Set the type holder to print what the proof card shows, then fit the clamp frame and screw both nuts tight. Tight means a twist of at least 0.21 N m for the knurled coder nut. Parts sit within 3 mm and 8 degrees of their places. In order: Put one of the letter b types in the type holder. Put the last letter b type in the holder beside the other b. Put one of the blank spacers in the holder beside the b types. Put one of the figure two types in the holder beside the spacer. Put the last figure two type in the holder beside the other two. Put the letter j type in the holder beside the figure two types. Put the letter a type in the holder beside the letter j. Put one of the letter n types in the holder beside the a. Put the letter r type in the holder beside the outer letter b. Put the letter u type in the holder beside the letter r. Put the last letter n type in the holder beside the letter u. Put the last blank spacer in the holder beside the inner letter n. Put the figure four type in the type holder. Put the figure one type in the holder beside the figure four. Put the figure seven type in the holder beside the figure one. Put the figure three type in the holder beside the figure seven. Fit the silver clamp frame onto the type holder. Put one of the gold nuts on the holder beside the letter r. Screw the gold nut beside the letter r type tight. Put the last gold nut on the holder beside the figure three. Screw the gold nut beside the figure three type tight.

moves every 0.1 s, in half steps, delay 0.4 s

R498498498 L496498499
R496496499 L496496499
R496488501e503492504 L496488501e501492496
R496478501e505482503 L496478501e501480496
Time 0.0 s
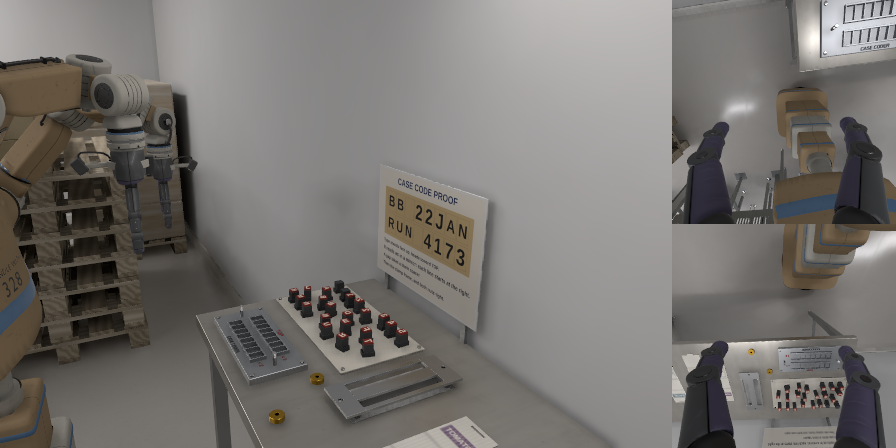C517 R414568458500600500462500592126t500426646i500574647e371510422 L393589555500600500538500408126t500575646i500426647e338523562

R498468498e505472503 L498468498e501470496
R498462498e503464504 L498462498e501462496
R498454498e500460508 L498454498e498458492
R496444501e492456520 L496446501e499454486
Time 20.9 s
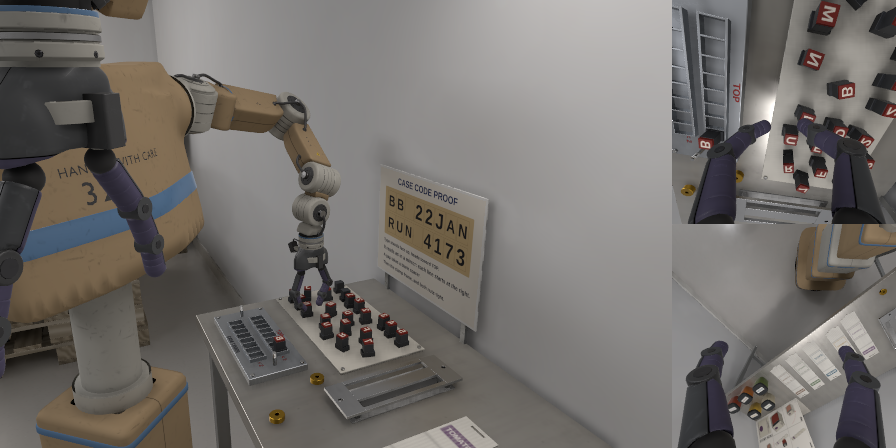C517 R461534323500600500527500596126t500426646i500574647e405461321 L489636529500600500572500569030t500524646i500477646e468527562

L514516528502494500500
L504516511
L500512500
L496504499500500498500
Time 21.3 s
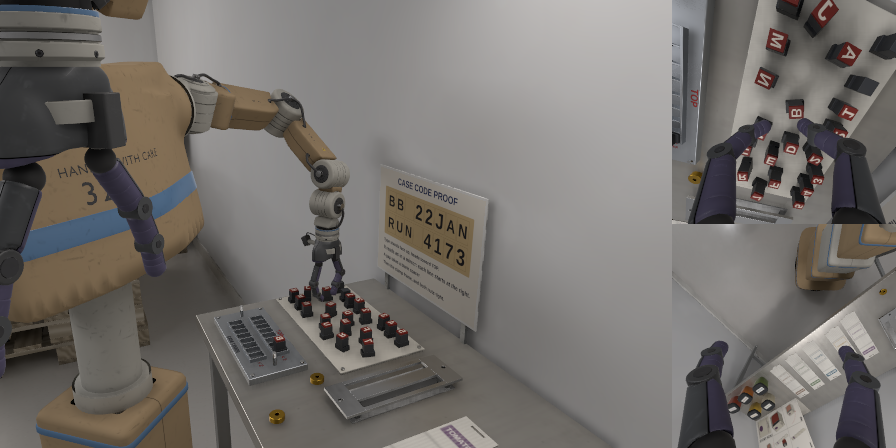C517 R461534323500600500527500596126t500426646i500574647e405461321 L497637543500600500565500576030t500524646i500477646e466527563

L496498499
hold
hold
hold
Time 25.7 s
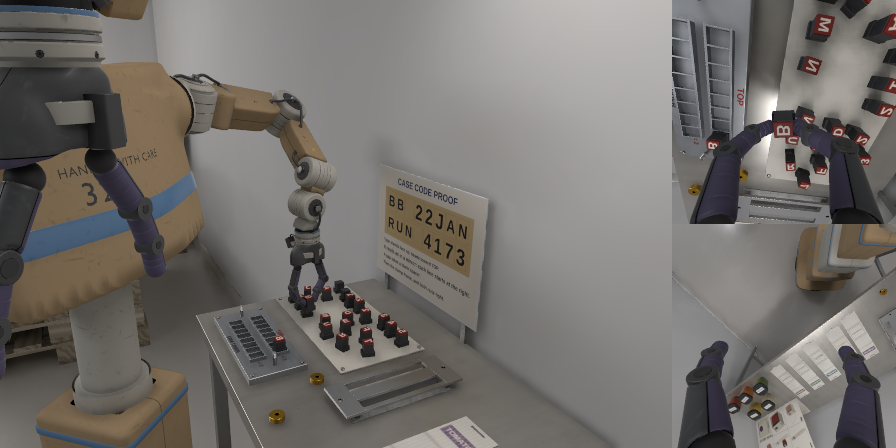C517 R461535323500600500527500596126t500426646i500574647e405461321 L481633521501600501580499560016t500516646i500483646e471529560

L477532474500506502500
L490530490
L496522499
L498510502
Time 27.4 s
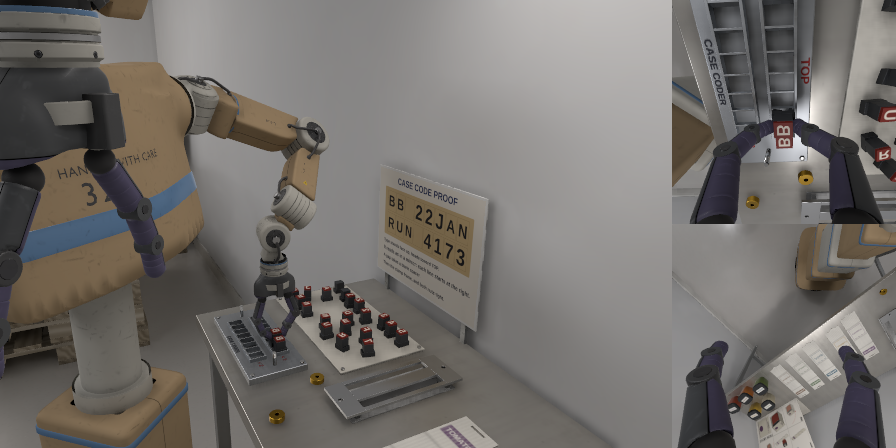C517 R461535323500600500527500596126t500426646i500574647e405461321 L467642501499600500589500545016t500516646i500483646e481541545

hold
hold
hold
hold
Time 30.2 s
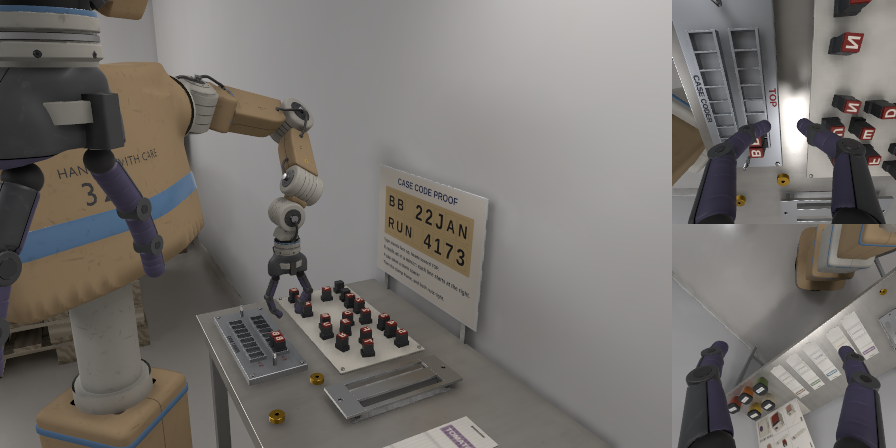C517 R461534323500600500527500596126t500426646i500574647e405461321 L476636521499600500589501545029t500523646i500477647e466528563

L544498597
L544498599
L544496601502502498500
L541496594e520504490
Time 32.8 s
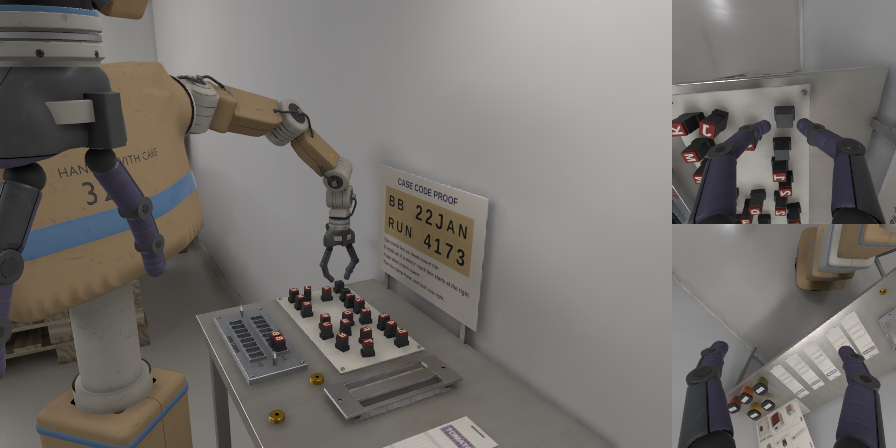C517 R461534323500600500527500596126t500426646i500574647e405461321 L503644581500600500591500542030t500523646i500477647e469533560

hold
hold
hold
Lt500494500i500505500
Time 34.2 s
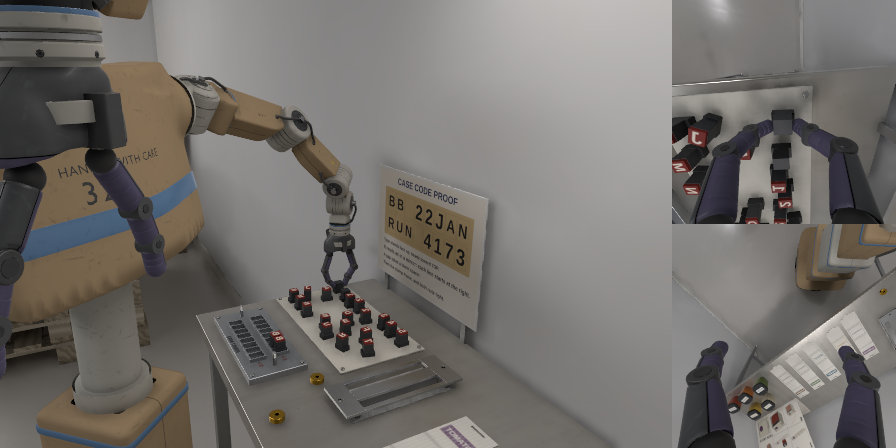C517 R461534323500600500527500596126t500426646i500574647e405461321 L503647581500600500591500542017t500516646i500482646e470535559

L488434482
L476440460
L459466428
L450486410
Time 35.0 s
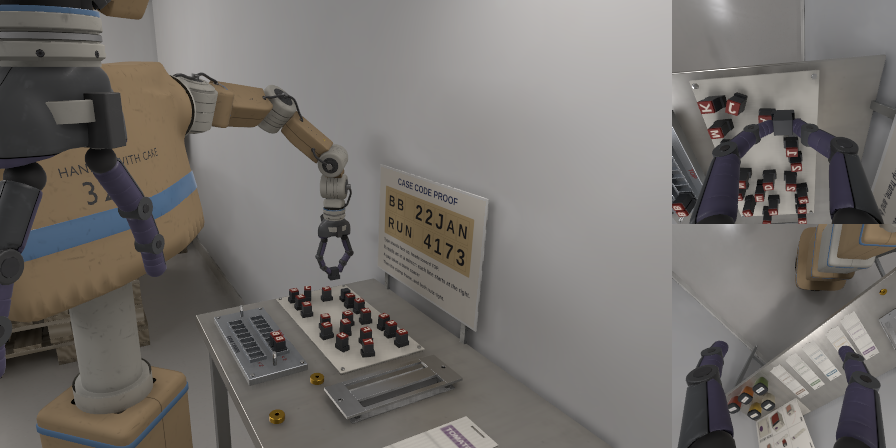C517 R461534323500600500527500596126t500426646i500574647e405461321 L497633570500600500591499542016t500516646i500483646e457523568

L446498403498498502500
L447496404
L447496404498498500500
L447498404e551518470
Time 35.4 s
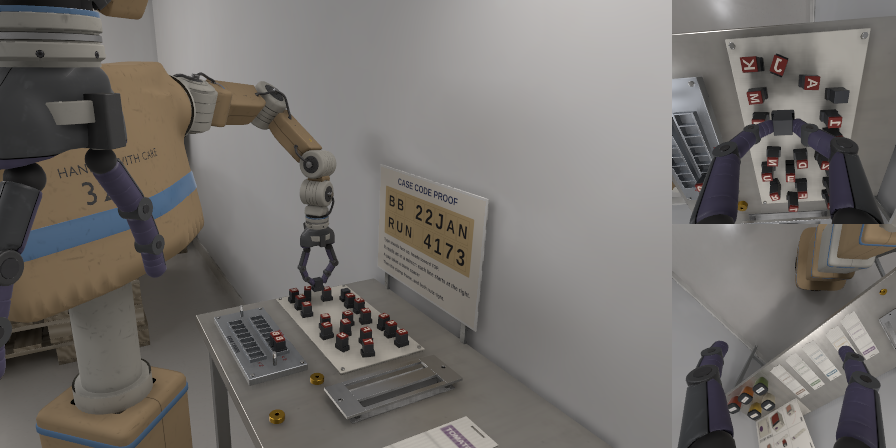C517 R461534323500600500527500596126t500426646i500574647e405461321 L486633549501600501590499543016t500516646i500483646e455522569

L447498404
L452500412500498500500
L454504419
L466514441
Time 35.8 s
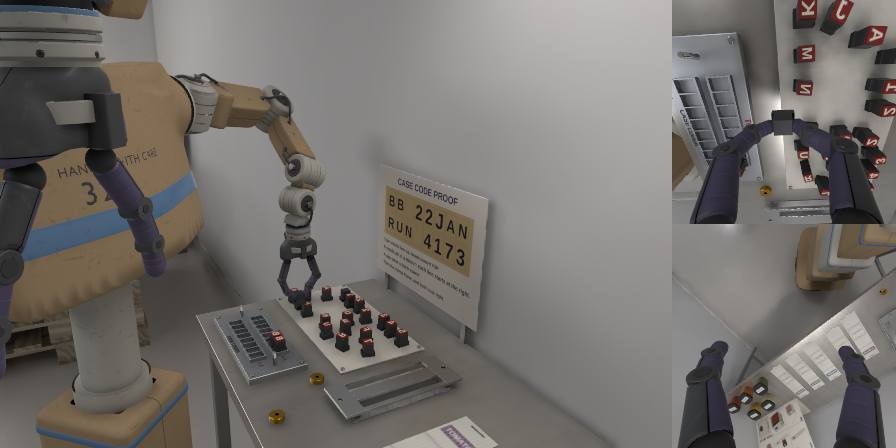C517 R461534323500600500527500596126t500426646i500574647e405461321 L475633528500600500590499545016t500516646i500483646e463526565

L479528467498500502500
L489532486
L495524497
L498514502
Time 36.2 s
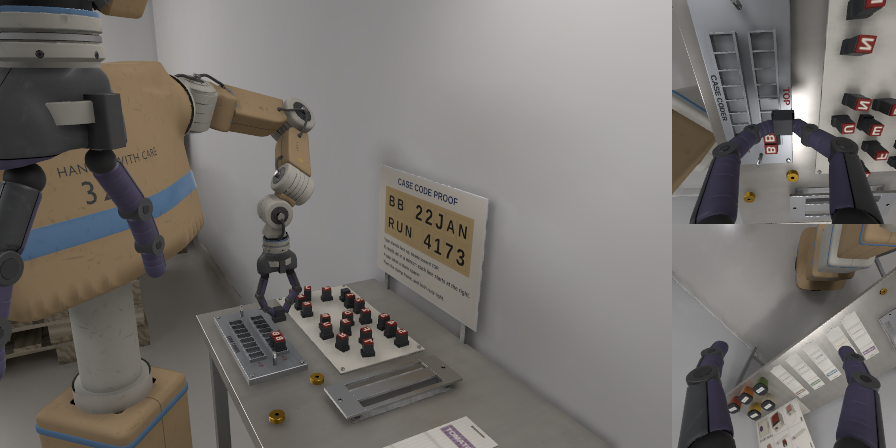C517 R461535323500600500527500596126t500426646i500574647e405461321 L466634510501600500589499545016t500516646i500483646e476534553

hold
hold
hold
hold
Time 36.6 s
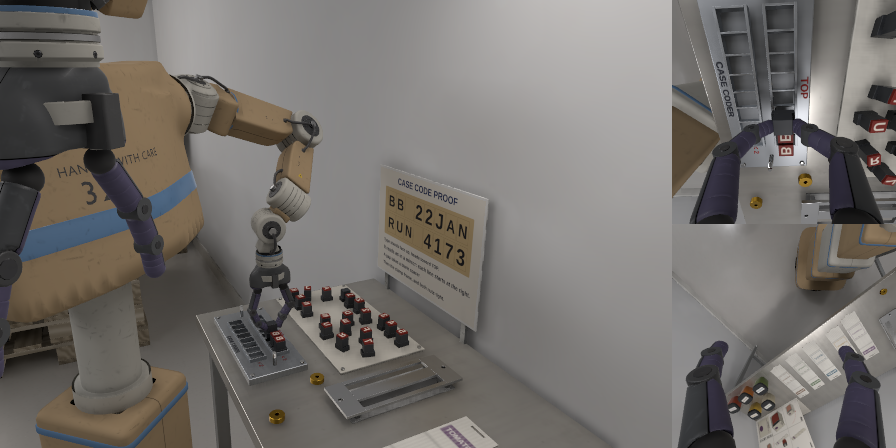C517 R461534323500600500527500596126t500426646i500574647e405461321 L464640507500600500589500545016t500516646i500483646e477538551

hold
hold
hold
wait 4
L496500501
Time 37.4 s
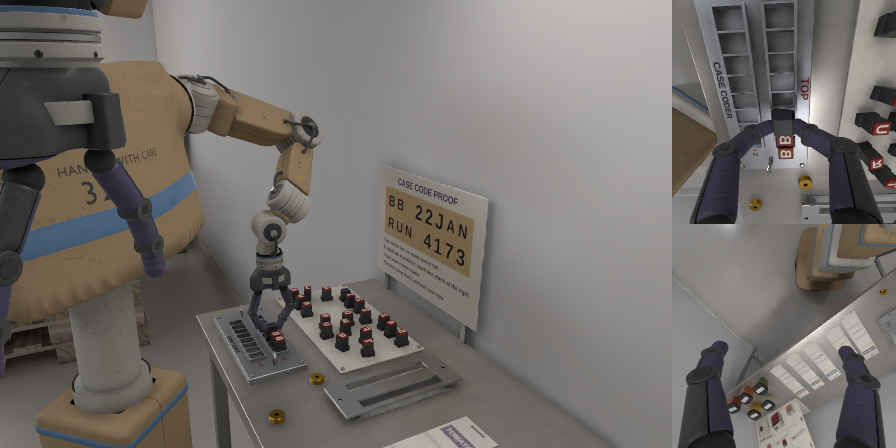C517 R461535323500600500527500596126t500426646i500574647e405461321 L464641507500600500589500545016t500516646i500483646e477538551

hold
L498498500
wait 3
L500500498502500500500
L502500498504498499500
L500502500
L498506500
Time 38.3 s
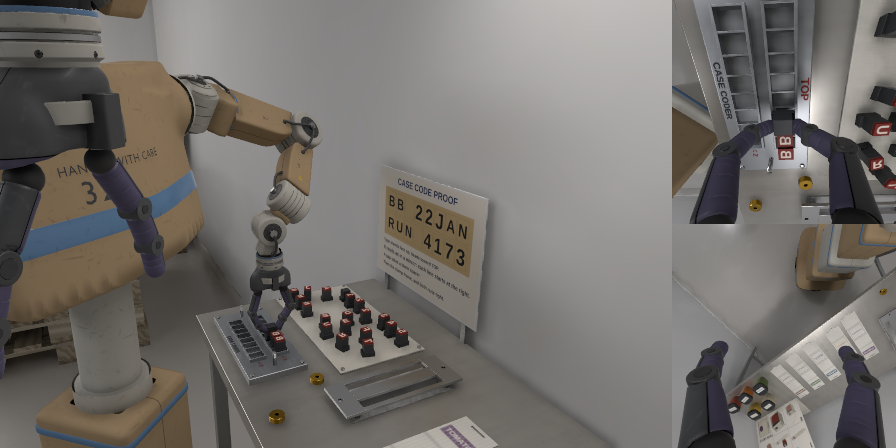C517 R461535323500600500527500596126t500426646i500574647e405461321 L464641507500600500589500545016t500516646i500483646e477538551

L498508500
L498508500
L498506500
L498506500
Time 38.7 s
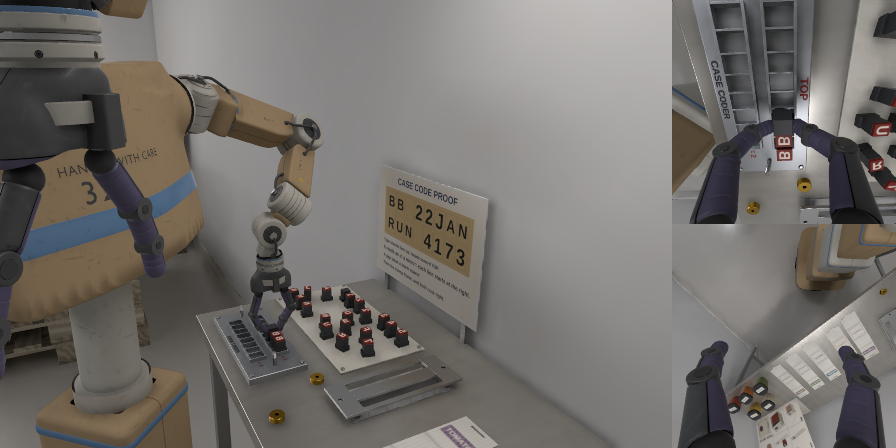C517 R461535323500600500527500596126t500426646i500574647e405461321 L465642506500600501589499546016t500516646i500483646e478539550

hold
hold
hold
Lt500494498i500510497
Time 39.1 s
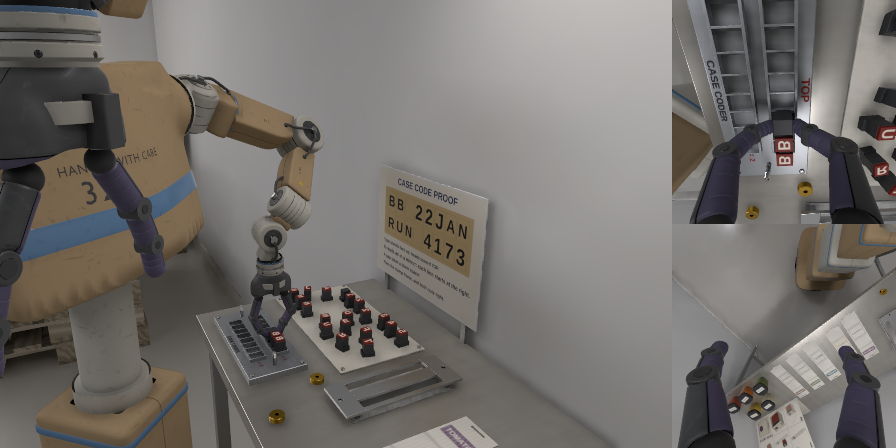C517 R461534323500600500527500596126t500426646i500574647e405461321 L465644507500600502589499546016t500516646i500483646e478540549

Lt500499500i500501500
Lt500502500i500498500
Lt500504500i500496500
Lt500504500i500496500
Li500497500
Lt500503500
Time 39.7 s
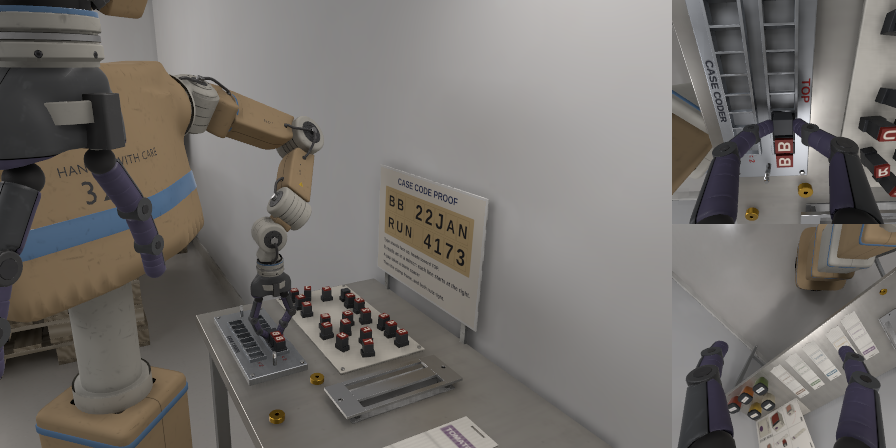C517 R461535323500600500527500596126t500426646i500574647e405461321 L465644507500600501589499546019t500517646i500481647e478541549

hold
hold
Lt500501500
L498484500
L498460500
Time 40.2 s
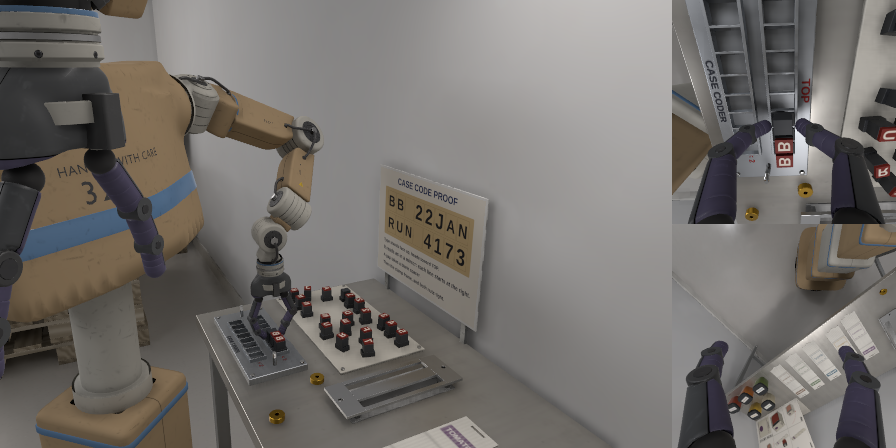C517 R461535323500600500527500596126t500426646i500574647e405461321 L465644507500600502589499546028t500522646i500477647e478541549

L514452511
L542464537
L564480555
L571492561500498500500
L578496566
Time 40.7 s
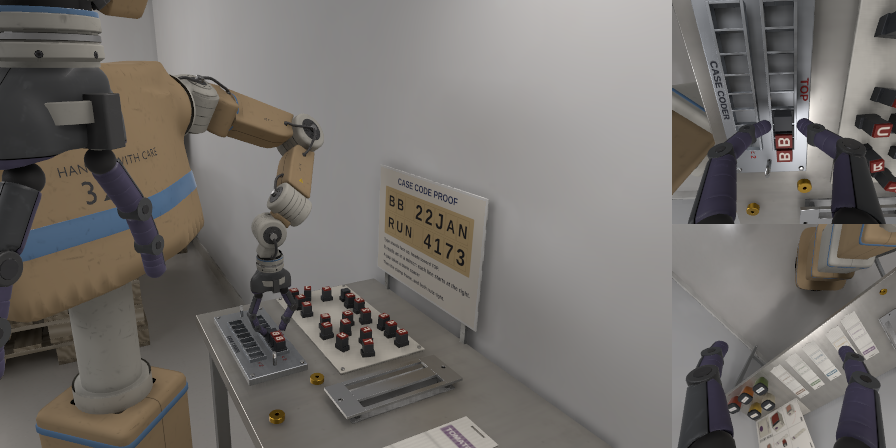C517 R461535323500600500527500596126t500426646i500574647e405461321 L465640507500600501589499546029t500523646i500477647e478539550

L578498566500498500500
L576496565500498498500
L578496566500496498500e499486504
L578496564e511492494
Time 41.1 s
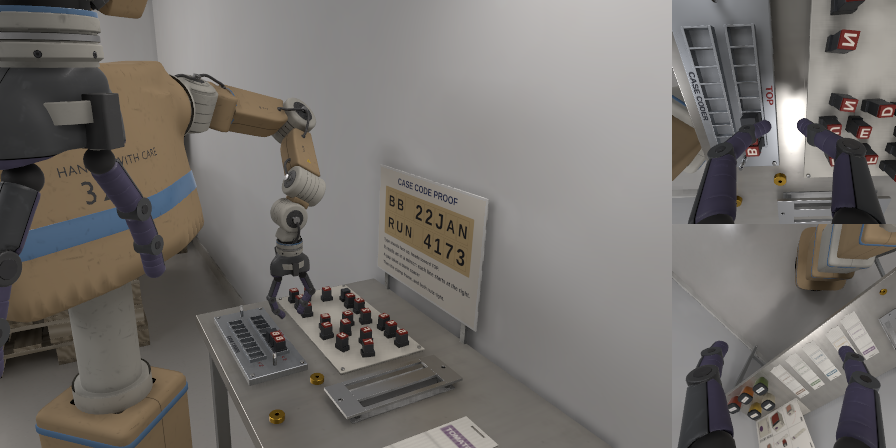C517 R461534323500600500527500596126t500426646i500574647e405461321 L477636517500600501589500547029t500523646i500477647e472530558

L575496563500498500500e516494489
L571498559
L563500553502498498500
L554504545
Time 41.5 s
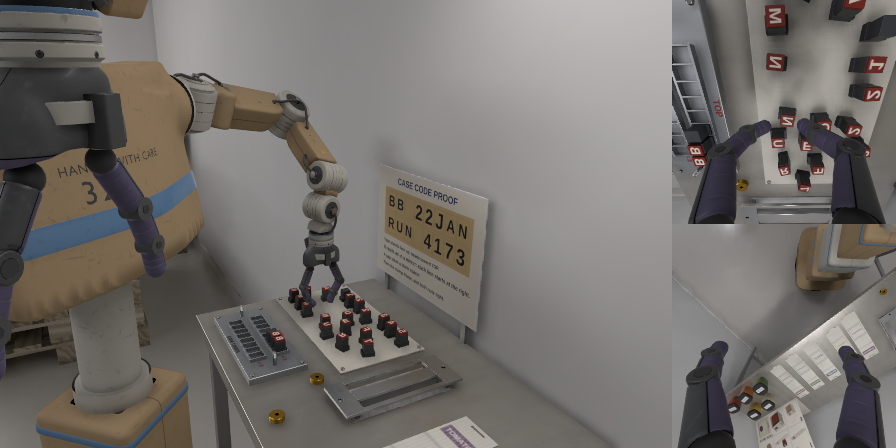C517 R461535323500600500527500596126t500426646i500574647e405461321 L494636532500600500588500548029t500523646i500477647e469527561

L537512532
L522516520
L510516508
L500510500
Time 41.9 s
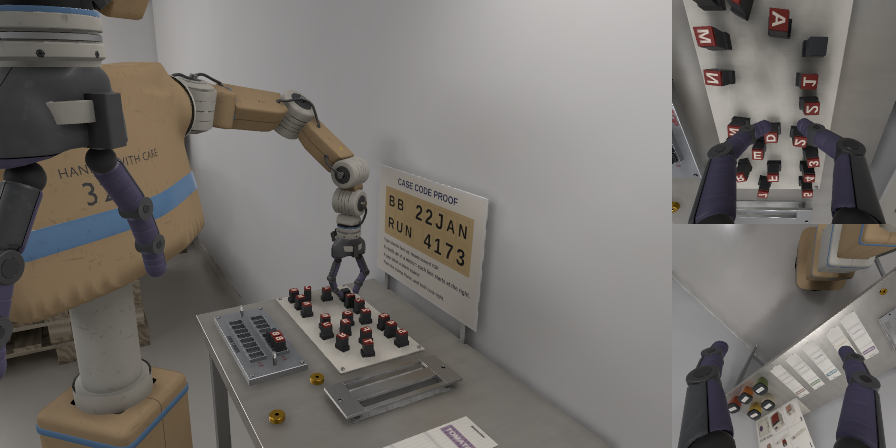C517 R461534323500600500527500596126t500426646i500574647e405461321 L512636546500600500587500550029t500523646i500477647e475527557

hold
L498498498
hold
hold
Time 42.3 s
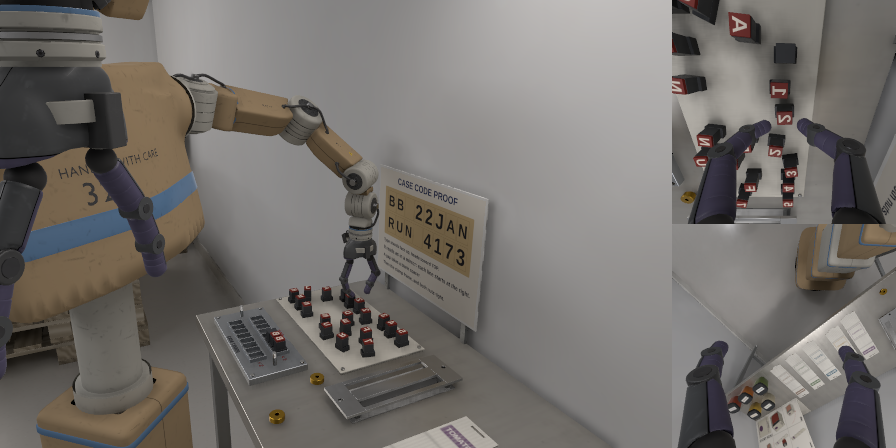C517 R461534323500600500527500596126t500426646i500574647e405461321 L516640550500600500587500550029t500523646i500477647e477530554

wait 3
L496494499
hold
L498496498
hold
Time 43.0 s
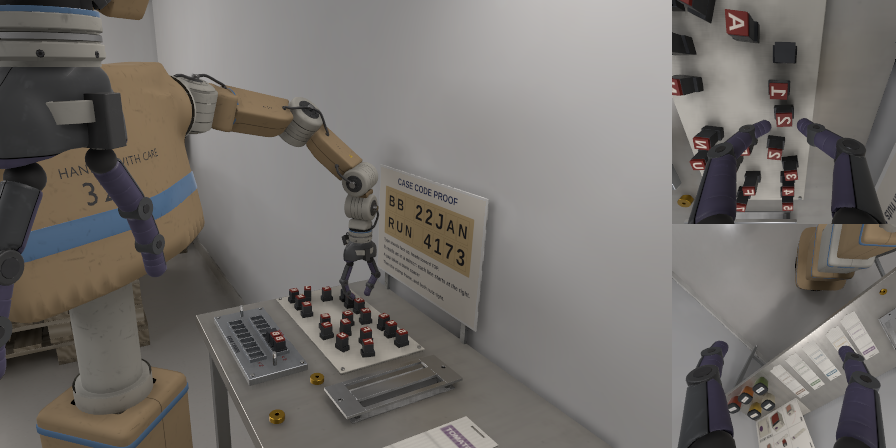C517 R461534323500600500527500596126t500426646i500574647e405461321 L516641550500600501587500550029t500523646i500477647e477530554

L498498498
L498506498
L498516498498502500500
L496520499
L498518498
L498514500
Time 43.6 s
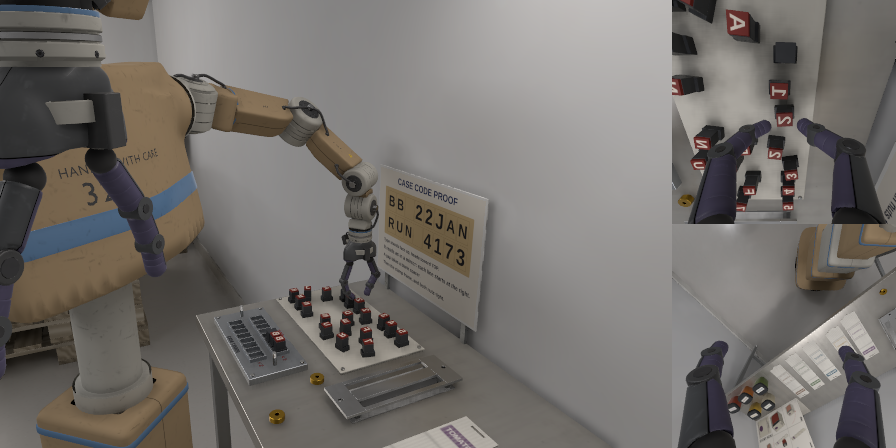C517 R461534323500600500527500596126t500426646i500574647e405461321 L516641550500600500587499550029t500523646i500477647e478531554

L498510498
hold
hold
hold
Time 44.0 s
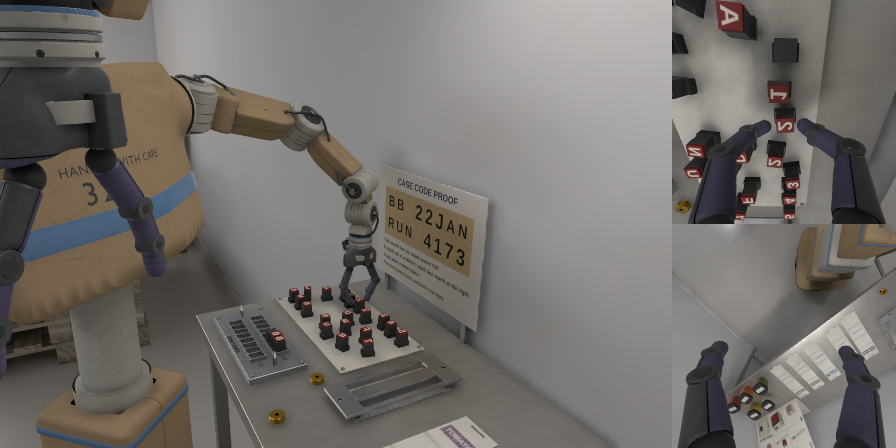C517 R461534323500600500527500596126t500426646i500574647e405461321 L516645550500600500587500549029t500523646i500477647e479534551

Lt500494500i500505500
hold
Lt500494500i500505500
Lt500494500i500505500
Lt500497499i500503499
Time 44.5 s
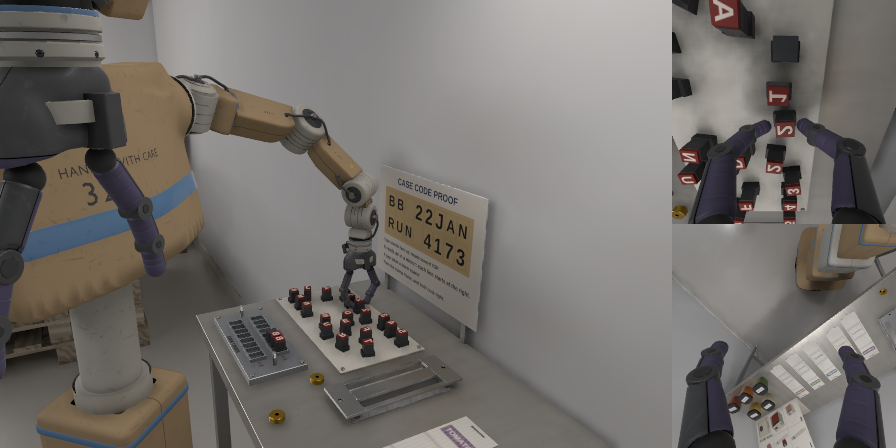C517 R461534323500600500527500596126t500426646i500574647e405461321 L516647550500600500587500549029t500523646i500477647e479534551

Lt500493497i500511496
Lt500489495i500518493
Lt500487494i500520491
L498486498i500520492
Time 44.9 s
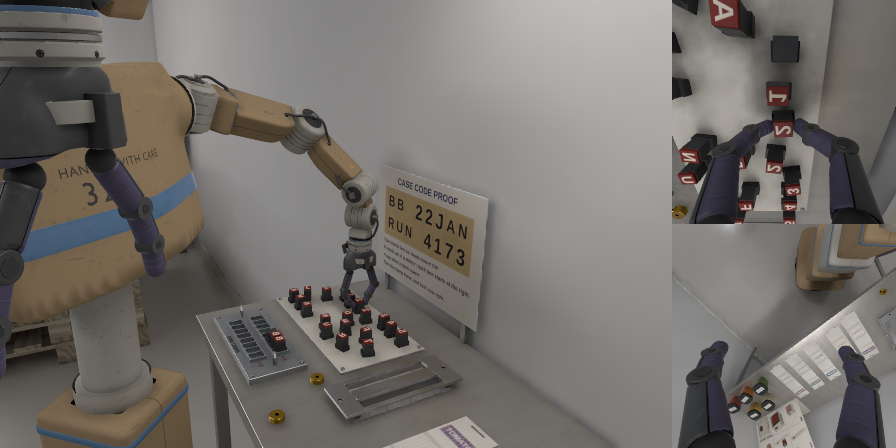C517 R461534323500600500527500596126t500426646i500574647e405461321 L516647550500600500587500549019t500517647i500481647e479534551

L498466498t500487495
L489448494
L477432484
L453442468
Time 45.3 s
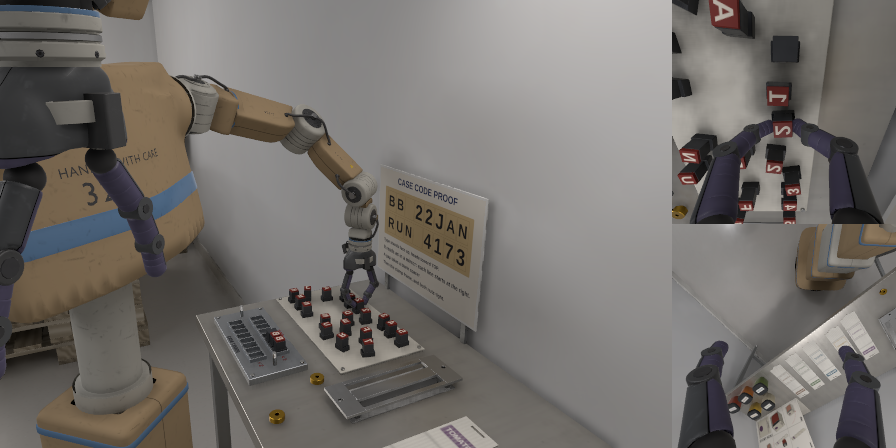C517 R461534323500600500527500596126t500426646i500574647e405461321 L516647550500600500587500549016t500516646i500483646e479534551

L425466450
L408486438500502502500
L401496434
L406498435500502500500
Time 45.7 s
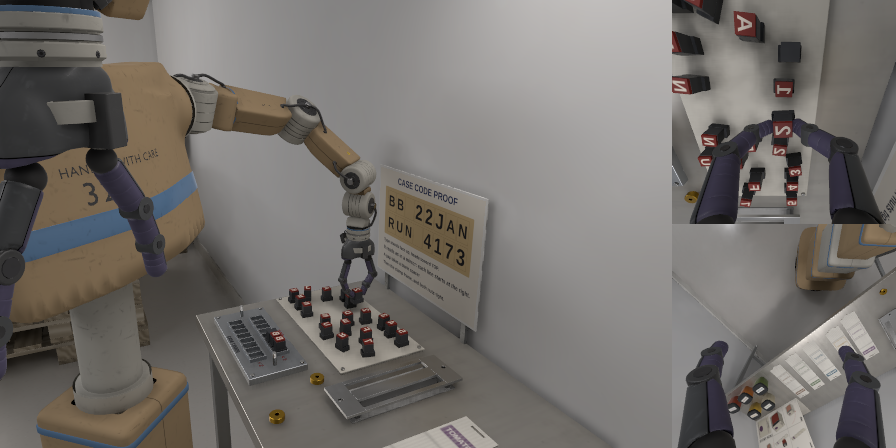C517 R461534323500600500527500596126t500426646i500574647e405461321 L513635548501600500587499549016t500516646i500483646e473526559

L406498435500504500500e495500505
L404498435e506504497
L404498435498502502500
L408500438
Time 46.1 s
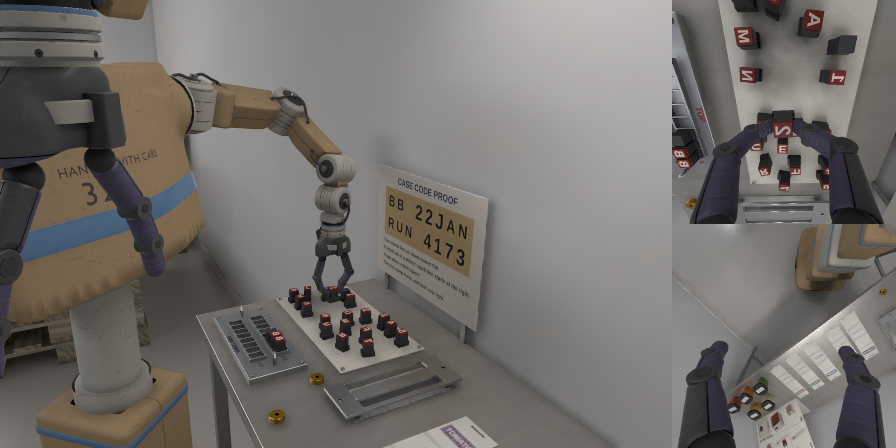C517 R461534323500600500527500596126t500426646i500574647e405461321 L497633536500600501588499548016t500516646i500483646e467525563

L418502445498502500500
L432512454
L458528474
L477534486
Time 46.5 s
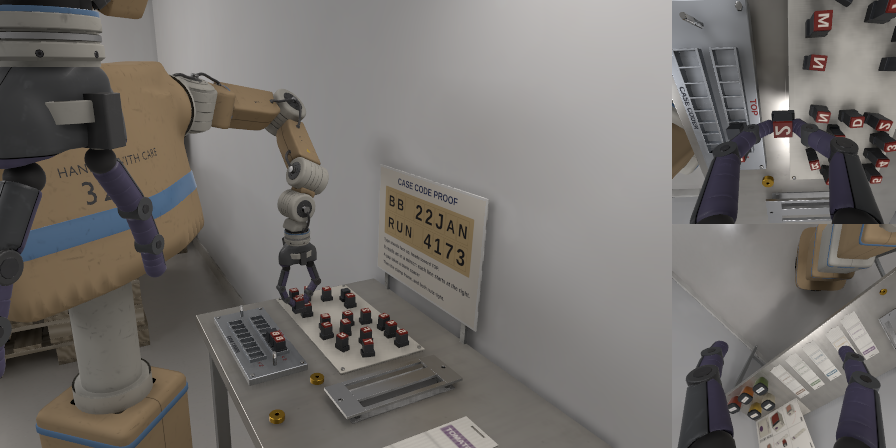C517 R461534323500600500527500596126t500426646i500574647e405461321 L474633520501600501589499546016t500516646i500483646e468528561

L491528496
L498514500
L498504500
hold
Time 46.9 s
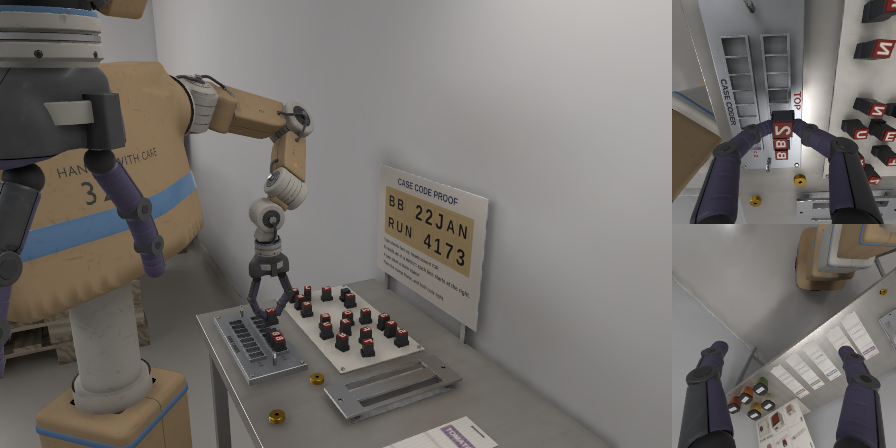C517 R461535323500600500527500596126t500426646i500574647e405461321 L462637512500600500589499546016t500516646i500483646e473535556

hold
hold
hold
hold
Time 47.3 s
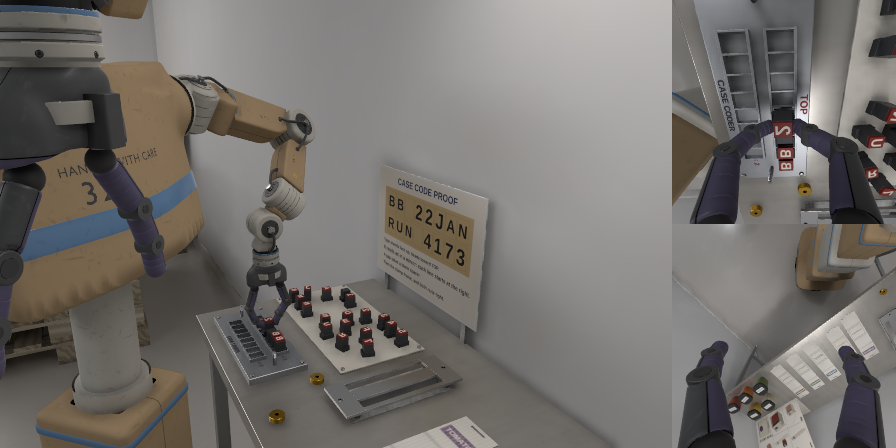C517 R461534323500600500527500596126t500426646i500574647e405461321 L462641512500600500589500545016t500516646i500483646e473537556

hold
L498498502
hold
L498498500
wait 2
L500500500500500502500
L500502500
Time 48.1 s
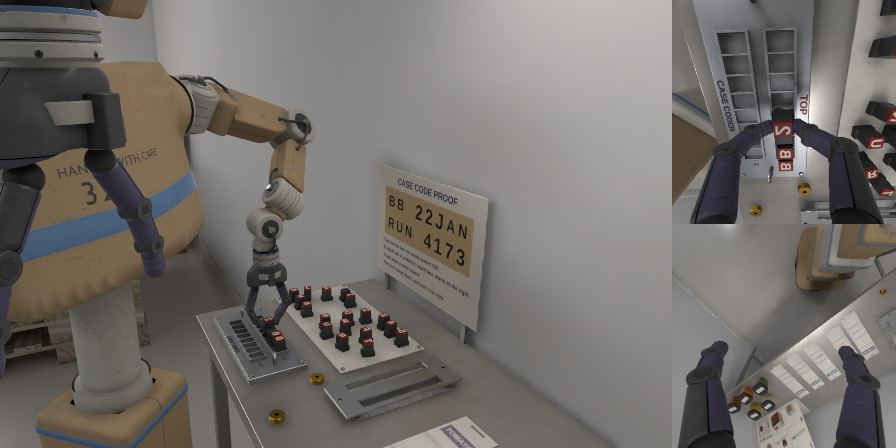C517 R461534323500600500527500596126t500426646i500574647e405461321 L462641512500600500589500545016t500516646i500483646e472536556

L500504500
L498506500
L498506500
L496506501
L498506500
L498506500
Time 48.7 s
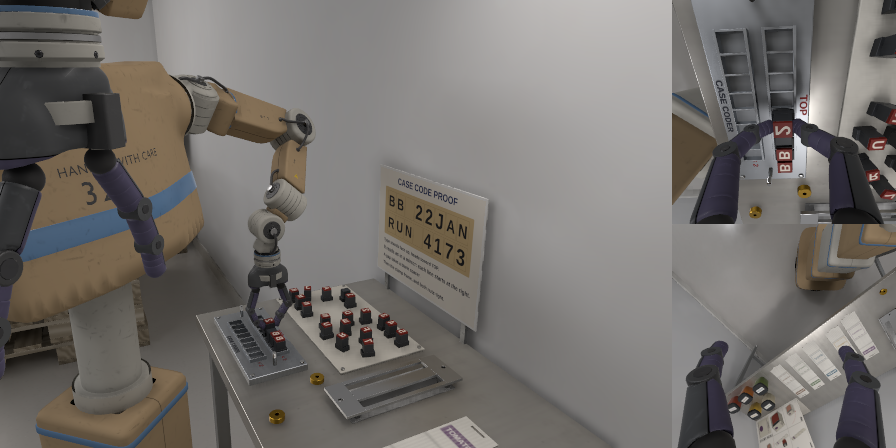C517 R461535323500600500527500596126t500426646i500574647e405461321 L462642512499600500589501546016t500516646i500483646e473537556

hold
hold
hold
Lt500494498i500510497
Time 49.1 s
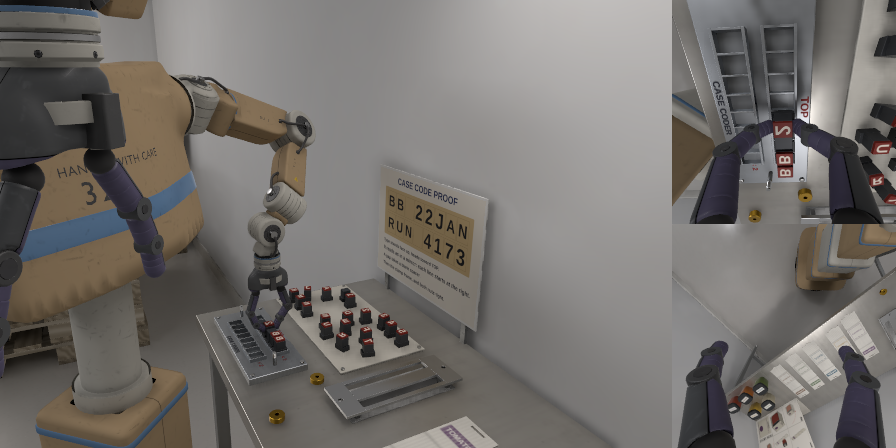C517 R461534323500600500527500596126t500426646i500574647e405461321 L462643512499600500589501545016t500516646i500483646e473538555

Lt500499500i500501500
Lt500502500i500498500
Lt500503500i500497500
hold
hold
